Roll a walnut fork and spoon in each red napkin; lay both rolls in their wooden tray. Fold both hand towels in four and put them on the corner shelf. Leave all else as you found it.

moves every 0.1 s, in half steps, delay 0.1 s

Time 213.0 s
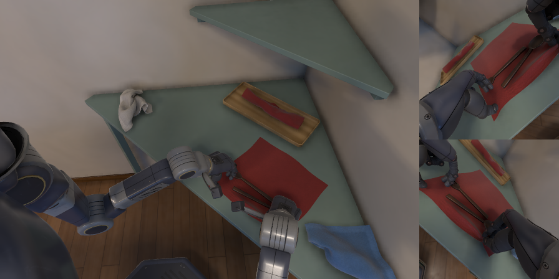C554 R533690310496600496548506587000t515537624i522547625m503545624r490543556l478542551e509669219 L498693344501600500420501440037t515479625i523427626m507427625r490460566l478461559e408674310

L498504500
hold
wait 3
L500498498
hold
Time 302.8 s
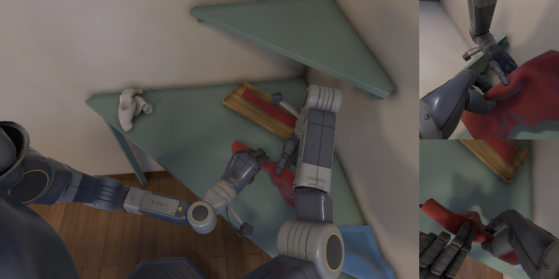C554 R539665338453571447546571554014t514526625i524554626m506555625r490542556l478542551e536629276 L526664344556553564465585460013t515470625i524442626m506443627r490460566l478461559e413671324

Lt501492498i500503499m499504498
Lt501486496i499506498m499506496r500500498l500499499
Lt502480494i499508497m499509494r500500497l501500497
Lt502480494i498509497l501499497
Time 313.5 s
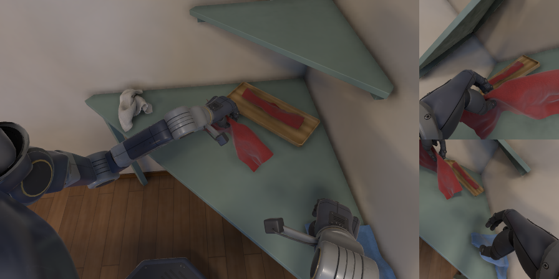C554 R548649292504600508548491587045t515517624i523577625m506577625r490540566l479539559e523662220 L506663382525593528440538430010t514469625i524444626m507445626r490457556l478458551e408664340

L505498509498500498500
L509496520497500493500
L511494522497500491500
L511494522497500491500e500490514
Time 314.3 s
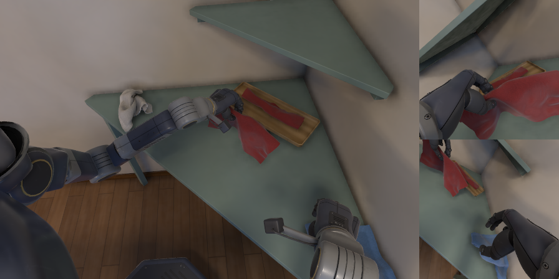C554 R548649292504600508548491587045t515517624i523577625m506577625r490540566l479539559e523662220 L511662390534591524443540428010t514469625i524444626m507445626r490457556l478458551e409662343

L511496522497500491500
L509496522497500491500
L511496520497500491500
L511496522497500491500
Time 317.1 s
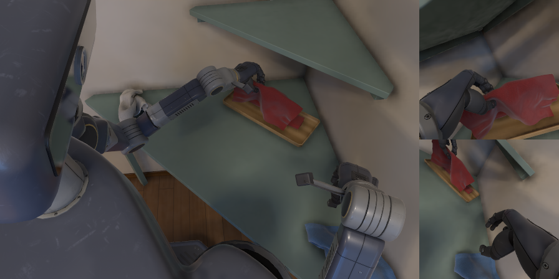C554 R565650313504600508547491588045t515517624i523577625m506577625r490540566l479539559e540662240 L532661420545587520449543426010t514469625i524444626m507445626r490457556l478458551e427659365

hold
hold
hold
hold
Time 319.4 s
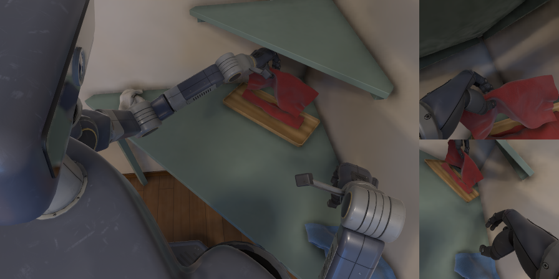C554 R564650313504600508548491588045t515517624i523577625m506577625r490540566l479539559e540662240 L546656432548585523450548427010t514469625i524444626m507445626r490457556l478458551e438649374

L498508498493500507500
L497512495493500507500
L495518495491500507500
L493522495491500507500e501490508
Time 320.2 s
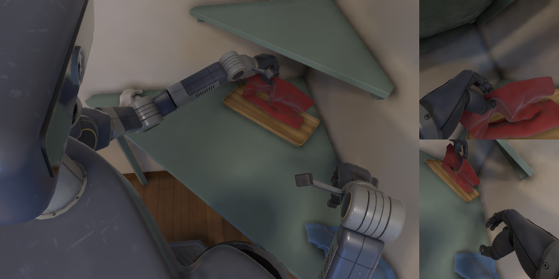C554 R564649313504600508548491588045t515517624i523577625m506577625r490540566l479539559e540662240 L546664431539591513446534423010t514469625i524444626m507445626r490457556l478458551e440646376

L491522491491500509500
L491518493493500507500
L493518493491500507500
L491518491491500509500
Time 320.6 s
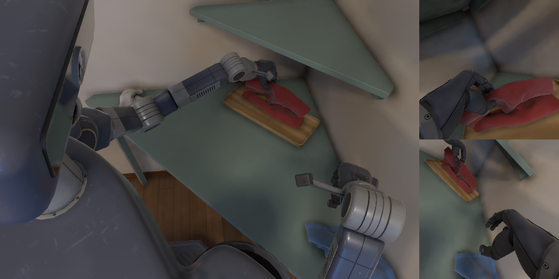C554 R564650313504600508548491588045t515517624i523577625m506577625r490540566l479539559e540662240 L544669429534594508445527421010t515469625i524444626m507445626r490457556l478458551e441646375

L491516491491500509500
L491518491491500509500
L491516491491500509500
L489516490491500509500
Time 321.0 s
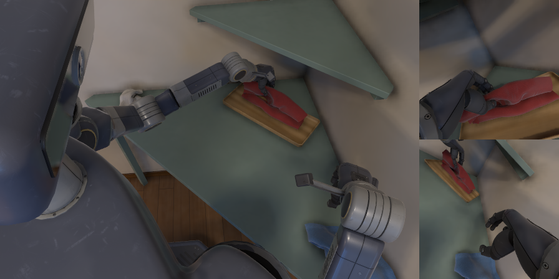C554 R564649313504600508548491588045t515517624i523577625m506577625r490540566l479539559e540662240 L542674427527596500443516419010t515469625i524444626m507445626r490457556l478458551e442646376

L489516490491500509500
L489516490491500509500
L490514488491500507500
hold
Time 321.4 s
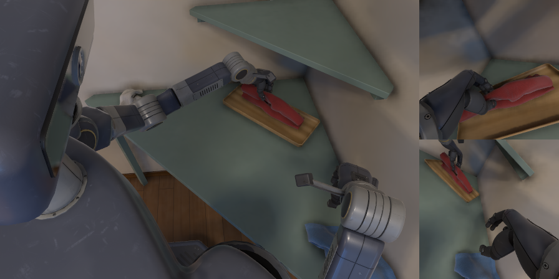C554 R564649313504600508548491588045t515517624i523577625m506577625r490540566l479539559e540662240 L540678424521598493442506418010t515469625i524444626m507445626r490457556l478458551e443645376

L496502497498500502500
hold
hold
hold
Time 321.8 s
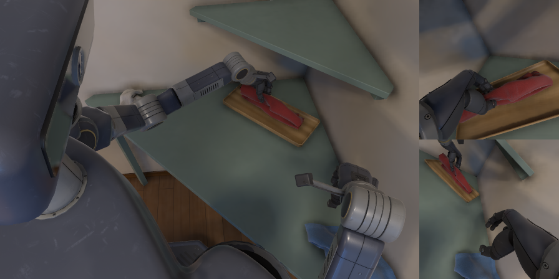C554 R564649313504600508548491588045t515517624i523577625m506577625r490540566l479539559e540662240 L539679424519598490442503418010t515469625i524444626m507445626r490457556l478458551e443645376

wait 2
L495502493497500504500
L490506488493500505500
L490508488493500507500
L489510490493500507500
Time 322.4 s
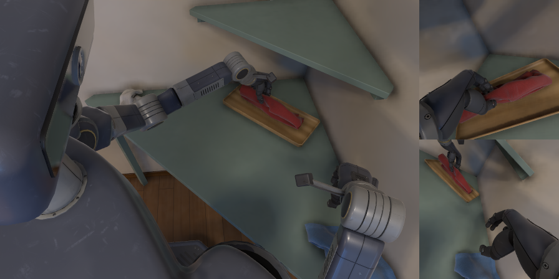C554 R564649313504600508548491588045t515517624i523577625m506577625r490540566l479539559e540662240 L539680422517598488442500418010t515469625i524444626m507445626r490457556l478458551e443645376

L492508489493500507500
L492508489493500507500
L491506491493500507500
L489506490493500507500
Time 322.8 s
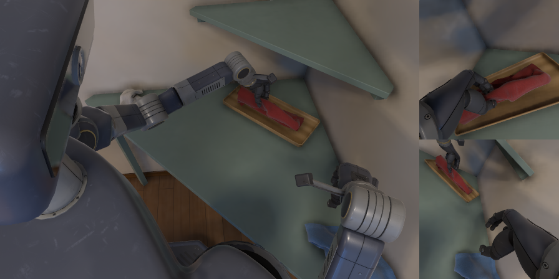C554 R564649313504600508548491588045t515517624i523577625m506577625r490540566l479539559e540662240 L537682420511598483443492418010t515469625i524444626m507445626r490457556l478458551e444644376

L491506493493500505500
L491508493493500505500
L491508491495500503500
L491506491495500503500
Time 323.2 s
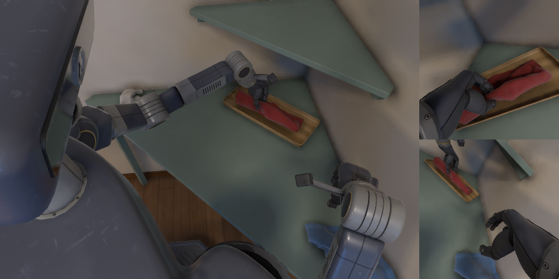C554 R564649313504600508548491588045t515517624i523577625m506577625r490540566l479539559e540662240 L535684418508597478443486419010t515469625i524444626m507445626r490457556l478458551e445643376

L491506493495500505500
L493506493495500505500
L493506493495500505500
L493506493495502503500
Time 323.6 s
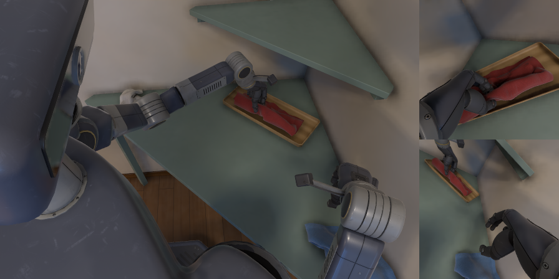C554 R564649313504600508548491588045t515517624i523577625m506577625r490540566l479539559e540662240 L533686416504597474444481420010t515469625i524444626m507445626r490457556l478458551e445643376

hold
L496500497498500500500
L498498500
hold
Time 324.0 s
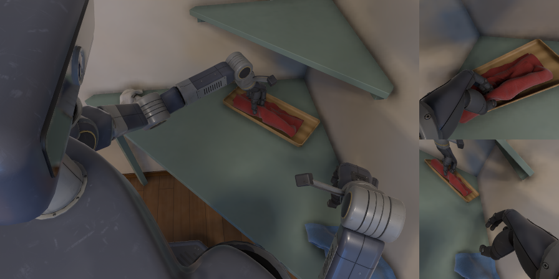C554 R564649313504600508548491588045t515517624i523577625m506577625r490540566l479539559e540662240 L533687416502596472443478421010t515469625i524444626m507445626r490457556l478458551e446643376

hold
hold
hold
R486498512505502497500t500495500i500505500m500505500 L496490497504500499500
R474498524507504495500 L496482497507500495500
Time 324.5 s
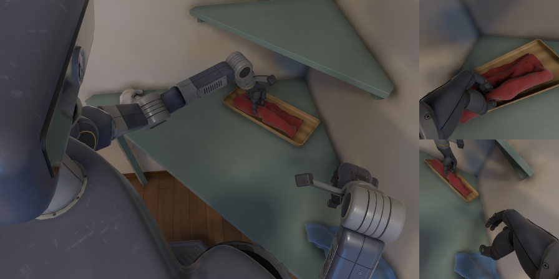C554 R564649313504600508548491588045t515517624i523577625m506577625r490540566l479539559e540662240 L533687416502596471444478420010t515469625i524444626m507445626r490457556l478458551e446643376

R467498529509506495500 L494480497507500493500e483506503
R469500530509506493500 L494480497507500493500
R467500529509504493500 L497480495507500493500
R467498527509504495500 L497480495507500493500
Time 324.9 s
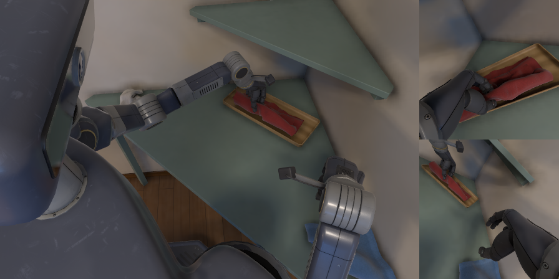C554 R560649318507599513550485585054t515512624i523581625m506582625r490540566l479539559e536664243 L532683416506597476443483419010t515469625i524444626m507445626r490457556l478458551e442645376

R466500525509506495500 L497478495507500493500
R466500525509506493500 L495478495507500493500
R462502524511504492500 L493478493502500498500
R460504524514504490500 L493478491497500504500
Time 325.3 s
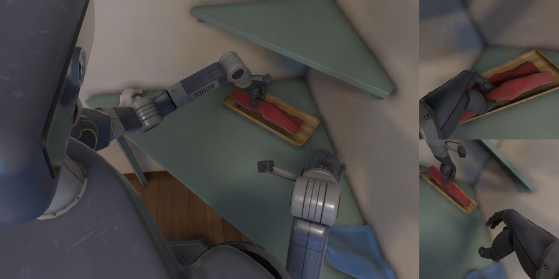C554 R552650325513597520553476581055t515512624i523582625m506582625r490540566l479539559e532667246 L532679415511598482442492419010t515469625i524444626m507445626r490457556l478458551e439647375

R456506523514506490500e438522498 L490476486495500503500
R454510521514504490500e422522496 L487474482495500503500
R459508518514504490500e399524496 L485478479495500503500
R463508514511504492500e366518505 L487480480495500503500
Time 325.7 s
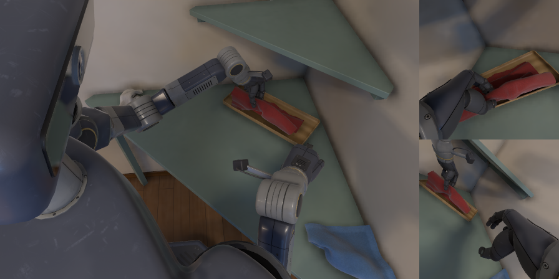C554 R543651331521593529553464577055t515512624i523582625m506582625r490540566l479539559e517672246 L530674412509598480443489419010t515469625i524444626m507445626r490457556l478458551e439646376

R463506516511504492500 L485480481495500503500
R463508516513504492500 L483480479495500503500
R461512514514504490500 L482482475495500505500
R461514514512504490500 L482484475495500505500
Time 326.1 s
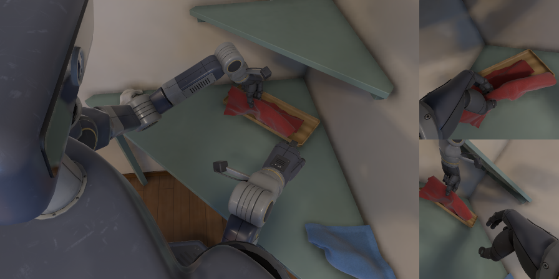C554 R535652335527589537553454571055t515512624i523582625m506582625r490540566l479539559e484673247 L527669408507597477443485419010t515469625i524444626m507445626r490457556l478458551e438646377

R465512515512504490500e437468462 L484486475495500505500
R469510515513504492500e469480463 L488490476493500507500
R471508516511502492500e489490468 L487492478488500510500
R473508516511502492500e496492475 L487492478486500510500
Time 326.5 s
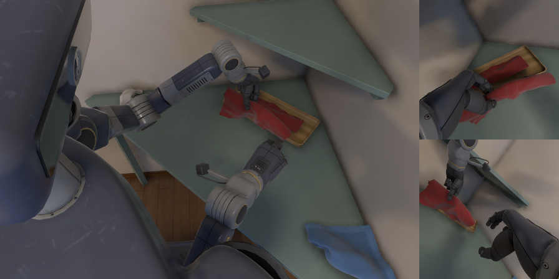C554 R528655339535583544551444565055t515512624i523582625m506582625r490540566l479539559e466666239 L523667403503596473444479420010t515469625i524444626m507445626r490457556l478458551e438646377

R473508516511502492500e489488482 L487492480488500510500
R473506516509502491500e490490486 L485492477488500512500
R475506516509502493500e498494488 L485492477488500512500
R475506514509502493500e495494491 L487494478488502510500
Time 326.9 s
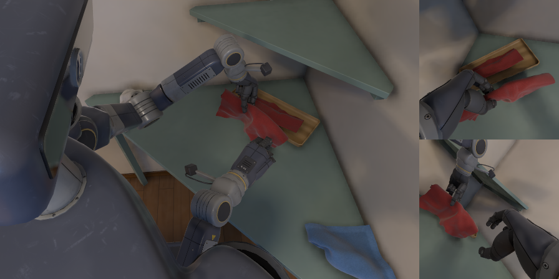C554 R522656343541577549548436560055t515512624i523582625m506582625r490540566l479539559e464663234 L520665398495593463447466422010t515469625i524444626m507445626r490457556l478458551e440644378

R478508513509502491500 L487494478488502510500
R478508513509502491500 L485494477486500512500
R478506513509502491500 L485494479486500512500
R480506513511502492500e505502497 L485496477488500510500
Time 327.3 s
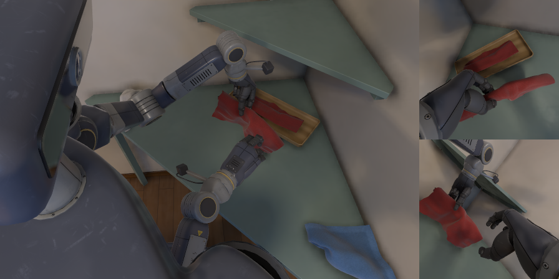C554 R517658347546571554545429555055t515512624i523582625m506582625r490540566l479539559e462662232 L517664393487588455449455427010t516469625i524444626m507445626r490457556l478458551e442642378

R482506511511500492500e512506498 L485496477488500510500
R482506509509500493500 L485498477488500510500
R485504508509502493500 L485498477488500512500e503492505
R487504508509502491500 L486500475488500512500e501490506
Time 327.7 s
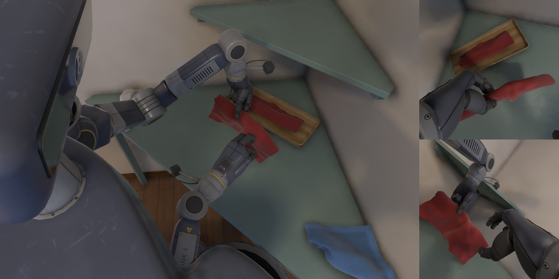C554 R513659350550564558541423549055t515512624i523582625m506582625r490540566l479539559e465663231 L513663388480582447454444431010t516469625i524444626m507445626r490457556l478458551e444641378

R489504506509502491500 L487500480488500510500e499492506
R493502503 L492498489
hold
hold
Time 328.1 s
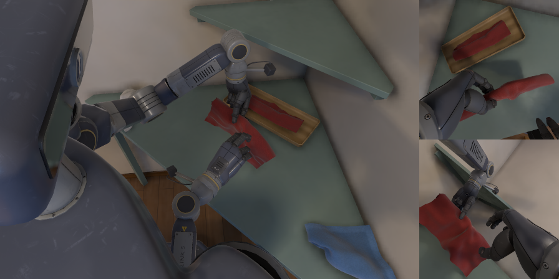C554 R511660352554558561538418544055t515512624i523582625m506582625r490540566l479539559e471666231 L511663384475576441458436436010t516469625i524444626m507445626r490457556l478458551e444640380

hold
hold
hold
L501500496
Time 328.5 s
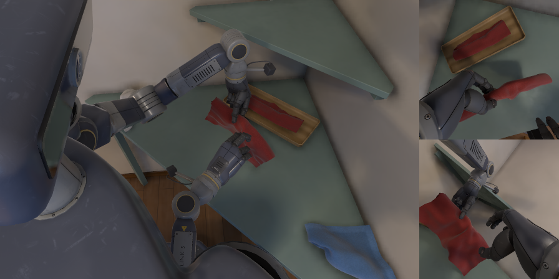C554 R511660352554558561538418544055t515512624i523582625m506582625r490540566l479539559e471666231 L510663384475576441458436436010t516469625i524444626m507445626r490457556l478458551e444640380

hold
R501500496 L501500496
hold
hold
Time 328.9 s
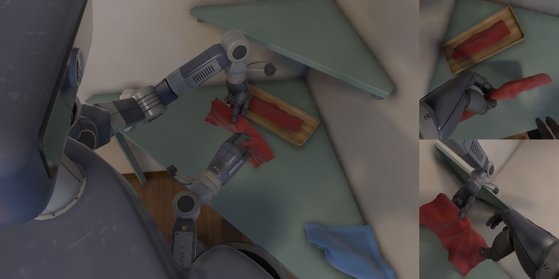C554 R511660352554558561538418544055t515512624i523582625m506582625r490540566l479539559e471666231 L511663384475576441458436436010t516469625i524444626m507445626r490457556l478458551e444640379

hold
hold
hold
R499500516504500501500
R499500534508500503500
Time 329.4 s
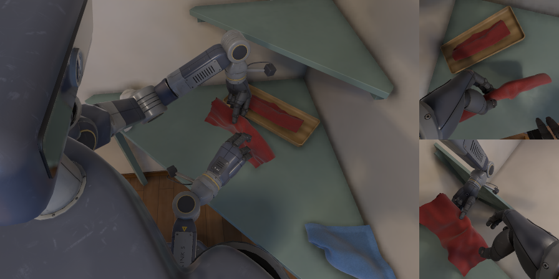C554 R511660352554558561538418544055t515512624i523582625m506582625r490540566l479539559e471666231 L511664384475576441458436436010t516469625i524444626m507445626r490457556l478458551e444640379

R500502540509500506500e522516542
R502504537510500504500e518514539
R501504533508500503500e517512535
R502504529508500503500e513510532
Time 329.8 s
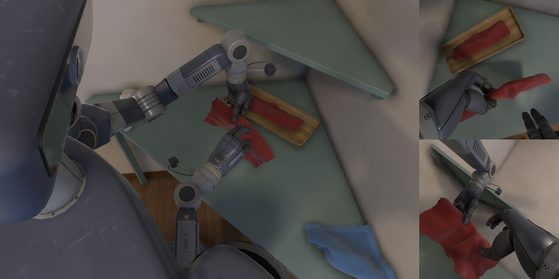C554 R512660361553555565540417538055t515512624i523582625m506582625r490540566l479539559e475670239 L511664384475576441458436436010t516469625i524444626m507445626r490457556l478458551e444640379

R504502525510500504500
R507502521510500504500
R507504519
R508504515
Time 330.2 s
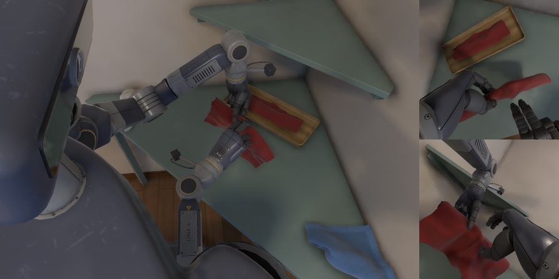C554 R513661367552552568542416533055t515512624i523582625m506582625r490540566l479539559e477671246 L511664384475576441458436436010t516469625i524444626m507445626r490457556l478458551e444640379

R508504513
R508506513
R508506511
R508506511
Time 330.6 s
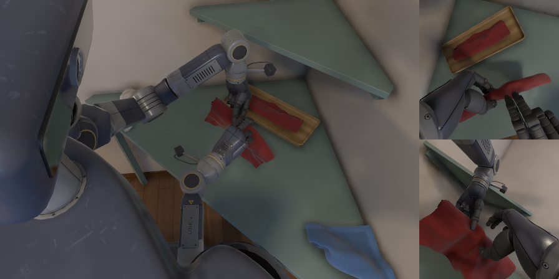C554 R514663371551552568543416533055t515512624i523582625m506582625r490540566l479539559e476671249 L511664384475576441458436436010t516469625i524444626m507445626r490457556l478458551e444640379

R507506509
R507506509
R505506507
R507508505
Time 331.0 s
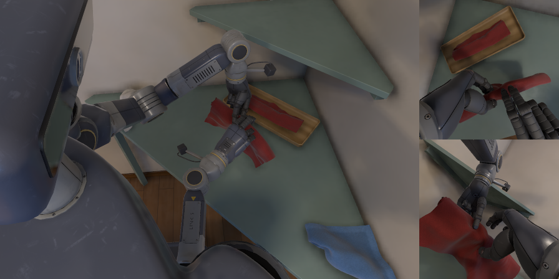C554 R516664373551552568543416533055t515512624i523582625m506582625r490540566l479539559e475671252 L511664384475576441458436436010t516469625i524444626m507445626r490457556l478458551e444640379

R505508505
R505508505
hold
hold
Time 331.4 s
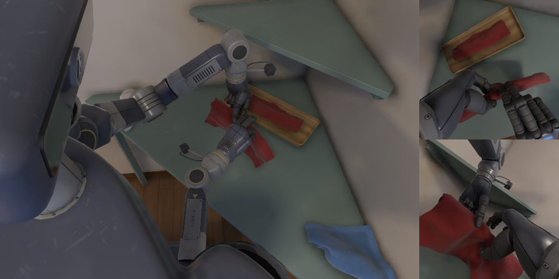C554 R517666375551552568543416533055t515512624i523582625m506582625r490540566l479539559e475671253 L511664384475576441458436436009t516469625i524444626m507445626r490457556l478458551e444640379

hold
hold
hold
hold
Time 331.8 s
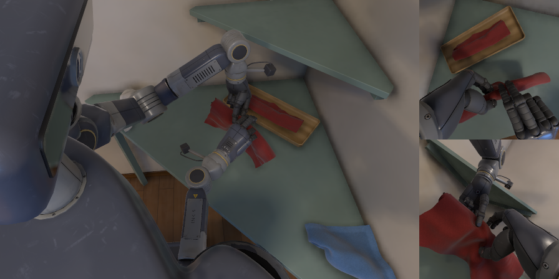C554 R518666375551552568543416533055t515512624i523582625m506582625r490540566l479539559e475671253 L511664384475576441458436436009t516469625i524443626m507445626r490457556l478458551e444640379

hold
hold
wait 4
R499498496
Rt500506500i500496500m500496500
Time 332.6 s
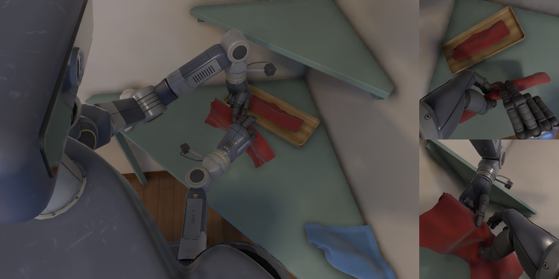C554 R518666375551552568543416533055t515512624i523582625m506582625r490540566l479539559e475671253 L511664384475576441458436436009t516469625i524443626m507445626r490457556l478458551e444640379

Ri500495500m500495500
Rt500506500i500495500m500495500
Rt500505500i500495500m500495500
Ri500495500m500495500
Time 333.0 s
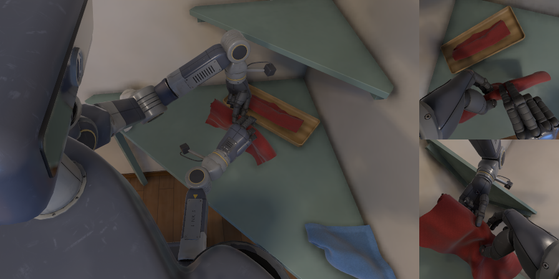C554 R517666375551552568543416533046t515517624i523577625m506578625r490540566l479539559e475671253 L511664384475576441458436436009t516469625i524443626m507445626r490457556l478458551e444640379

Rt500504500m500495500
Rt500504500i500496500m500495500
Rt500504500i500496500m500495500
Rt500504500i500495500m500495500
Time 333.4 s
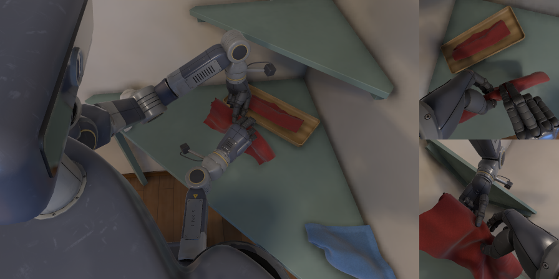C554 R517666375551552568543416533037t515521624i523573625m506572625r490540566l479539559e475671253 L511664384475576441458436436009t516468625i524443626m507445626r490457556l478458551e444640379

Rt500505500i500495500m500495500
Rt500505500i500495500m500495500
Rt500505500i500495500m500495500
Rt500505500i500494500m500495500
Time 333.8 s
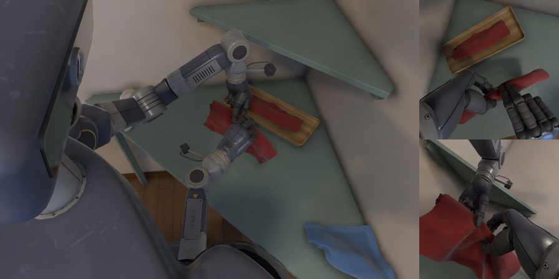C554 R517666375551552568543416533027t515525625i524569626m506566625r490540566l479539559e475671253 L511664384475576441458436436009t516469625i524444626m507446626r490457556l478458551e444640379

Rt500506500i500493500m500495500
Rt500506499i500492499m500494499
Rt500508499i500491499m500494499
Rt501503499i500491499m500493499
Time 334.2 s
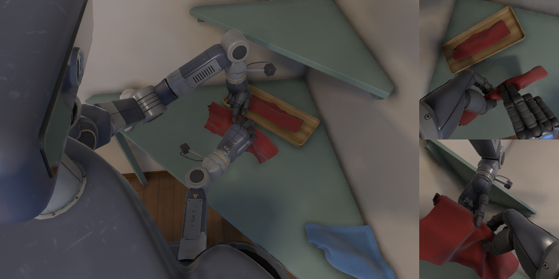C554 R518666375551552568543416533021t514527625i524565626m506562626r490540566l479539559e475671253 L511664384475576441458436436009t516469625i524443626m507446625r490457556l478458551e444640379

Ri500497499m500493499
Rt501511498i499493498m500495498
Rt502519496i498491497m499493496r500500497l500500498
Rt502524493i498488496m499491494
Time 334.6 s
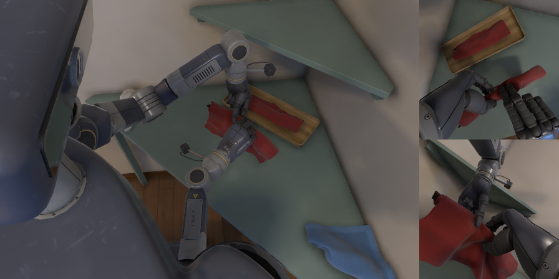C554 R518666375551552568543416533020t514526625i524562626m507559627r490540566l479539559e475671253 L511664384475576441458436436009t516469625i524444626m507446625r490457556l478458551e444640379

Rm499490495r500500497l501500497
Rr500500497
Rl501501498
Rr500500497l500500498
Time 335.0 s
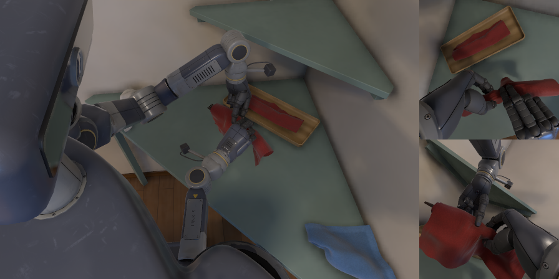C554 R517666375551552568543416533007t515535623i524559625m506556624r490540562l479539556e475671253 L511664384475576441457436436010t514470625i523445625m507444626r490457556l478458551e444640379

Rt501512496i499492498m500495498r500500497l500500498
Rt501507498i499495498m500497499l500500498
Rt500505499i499495499m500498500r500501497l500501498
Rl500501498
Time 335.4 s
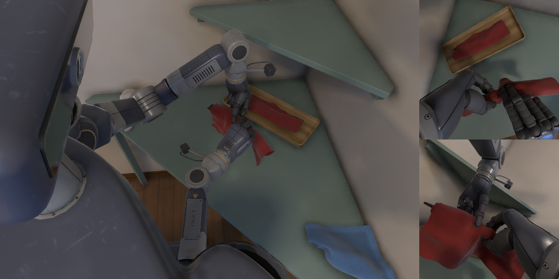C554 R517666375551552568543416533008t515535623i524559626m506556624r490540560l479540554e475671253 L511664384475576441457436436010t514470625i523445625m507444626r490457556l478458551e444640379

hold
Rm500497499r500501499l500501499
Rt500507498r500502499
hold
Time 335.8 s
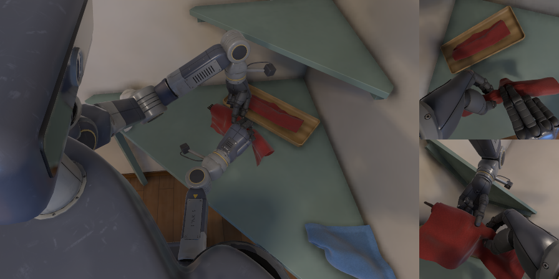C554 R517666375551552568543416533009t515534624i524560626m506556625r490541557l478541552e475671253 L511664384475576441458436436010t514470625i523445625m507444626r490457556l478458551e444640379

hold
hold
hold
hold
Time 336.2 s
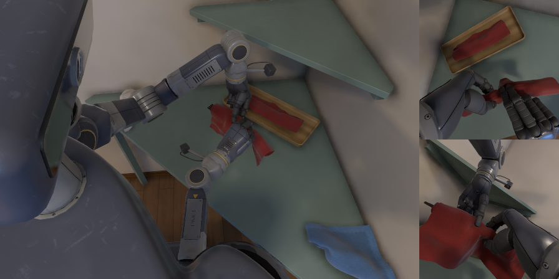C554 R517666375551552568543416533009t515534624i524560626m507556625r490543556l478541552e475671253 L511664384475576441458436436010t514470625i523445625m507444626r490457556l478458551e444640379

hold
hold
hold
hold
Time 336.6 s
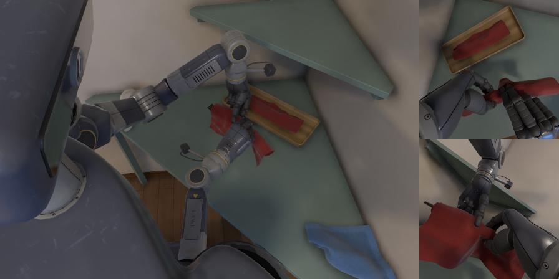C554 R517666375551552568543416533009t515534624i524560626m507556625r490543556l478541552e475671253 L511664384475576441458436436010t514470625i523445625m507444626r490457556l478458551e444640379

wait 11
Rt501508498i499494498
Rm499497498
Rl500500499
hold
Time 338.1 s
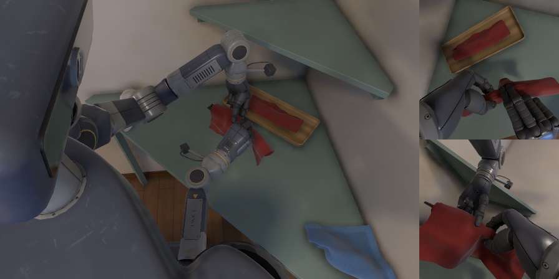C554 R517666375551552568543416533008t515534624i524560626m507556625r490543556l478541552e475671253 L511664384475576441458436436010t514470625i523445625m507444626r490457556l478458551e444640379

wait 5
Lt502482495i499505498m499508497r500500501
Lt502490497i500499499m499501498r500501504l500500502
Lt501499499i500493500m500493499r500502509l501503505
Lt501502499i500491500m499491499r500501506l501503507
